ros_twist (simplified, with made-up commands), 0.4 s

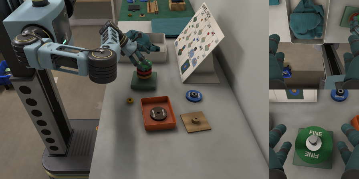R 478 -17 140, 71 0 -71, -1 -100 0, 93, tips 19 -55 131, 19 54 131, -19 52 132, -19 -53 132. L 479 233 397, 0 0 -100, 0 -100 0, 112, tips 19 66 131, 19 -66 131, -19 -66 131, -19 66 131. Base. Camera 456 -877 716, -3 75 -66, 100 1 -3

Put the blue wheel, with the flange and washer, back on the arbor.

right_twist: {linear: {x: 0.002, y: 0.000, z: 0.029}, angular: {x: 0.00, y: 0.00, z: 0.00}}
right_gripper: {position: 0.085}
right_thumb: {thumb_x: 0.000, thumb_y: 0.014, thumb_z: 0.000}
right_index: {index_x: 0.000, index_y: -0.011, index_z: 0.000}
right_middle: {middle_x: 0.000, middle_y: -0.010, middle_z: -0.002}
right_ring: {ring_x: 0.000, ring_y: 0.009, ring_z: -0.001}
left_twist: {linear: {x: 0.000, y: 0.000, z: 0.000}, angular: {x: 0.00, y: 0.00, z: 0.00}}
left_gripper: {position: 0.112}
left_thumb: {thumb_x: 0.000, thumb_y: 0.000, thumb_z: 0.000}
left_index: {index_x: 0.000, index_y: 0.000, index_z: 0.000}
left_middle: {middle_x: 0.000, middle_y: 0.000, middle_z: 0.000}
left_ring: {ring_x: 0.000, ring_y: 0.000, ring_z: 0.000}
cmd_vel: {linear: {x: 0.000, y: 0.000}, angular: {z: 0.000}}
